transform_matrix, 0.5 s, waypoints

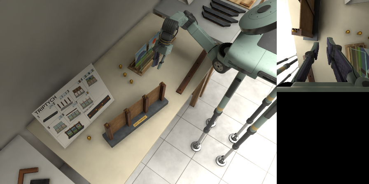R 519 320 256, 0 37 -93, 99 -15 -6, 20. Base. Camera 89 1081 1360, 31 -42 -85, -80 -59 0
matrix: 0.157 0.988 -0.001 0.519 0.919 -0.145 0.367 0.320 0.363 -0.058 -0.930 0.256; gripper: 0.020
base: 0.000 0.000 0.000

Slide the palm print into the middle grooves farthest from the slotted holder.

matrix: 0.099 0.989 -0.114 0.602 0.865 -0.029 0.501 0.143 0.492 -0.148 -0.858 0.265
